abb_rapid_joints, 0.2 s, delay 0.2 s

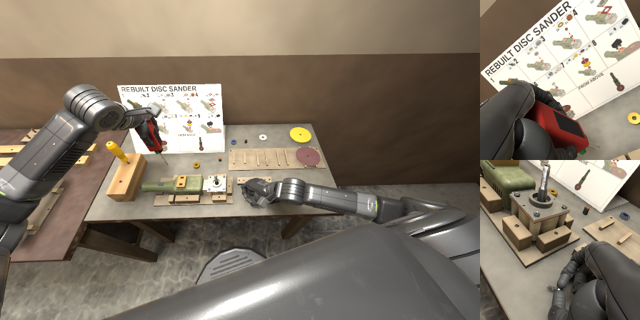R joints 7 54 -50 121 22 -38 54, 315 -131 0, -6 37 -93, 96 27 4, 0, tips 18 36 106, 19 55 108, 6 44 68, -9 41 61, -21 40 55. L joints 62 36 -55 106 45 -86 44, 521 135 232, 0 0 -100, -98 19 0, 36, tips 15 -20 124, 21 -71 126, 5 -71 126, -12 -70 121, -28 -67 109. Torso joints 358. Base. Head -17 53. Camera 65 -22 641, 56 -18 -81, -30 -95 0
T_ROB_R: MoveAbsJ [6.9,53.5,-50.0,120.9,21.7,-38.3,54.5], vmax, fine, tool0;
T_ROB_R: g_MoveTo 0.0;
T_ROB_R: Set_thumb [17.6,35.7,105.6];
T_ROB_R: Set_index [18.9,54.7,107.7];
T_ROB_R: Set_middle [6.5,43.5,68.3];
T_ROB_R: Set_ring [-9.4,40.9,61.1];
T_ROB_R: Set_little [-21.2,40.2,55.3];
T_ROB_L: MoveAbsJ [62.0,36.0,-54.5,105.9,45.0,-85.9,43.6], vmax, fine, tool0;
T_ROB_L: g_MoveTo 35.9;
T_ROB_L: Set_thumb [15.4,-20.5,124.2];
T_ROB_L: Set_index [20.6,-71.4,125.7];
T_ROB_L: Set_middle [4.7,-71.3,125.7];
T_ROB_L: Set_ring [-12.0,-69.8,120.7];
T_ROB_L: Set_little [-27.7,-67.2,109.0];
Set_torso [358.1];
Set_base [0.0,0.0,0.0];
Set_head [-17.4,53.5];

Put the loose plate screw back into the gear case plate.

T_ROB_R: MoveAbsJ [18.1,52.8,-55.2,124.5,23.9,-51.0,42.6], vmax, fine, tool0;
T_ROB_R: g_MoveTo 0.1;
T_ROB_R: Set_thumb [17.8,37.5,104.8];
T_ROB_R: Set_index [19.5,53.1,107.2];
T_ROB_R: Set_middle [6.4,43.5,68.6];
T_ROB_R: Set_ring [-9.5,41.0,61.0];
T_ROB_R: Set_little [-20.9,40.2,55.1];
T_ROB_L: MoveAbsJ [62.1,36.0,-54.5,105.9,45.0,-86.0,43.6], vmax, fine, tool0;
T_ROB_L: g_MoveTo 21.0;
T_ROB_L: Set_thumb [17.8,-57.5,111.2];
T_ROB_L: Set_index [20.4,-51.4,119.7];
T_ROB_L: Set_middle [4.1,-61.3,122.4];
T_ROB_L: Set_ring [-11.4,-63.0,118.9];
Set_base [0.0,0.1,0.0];
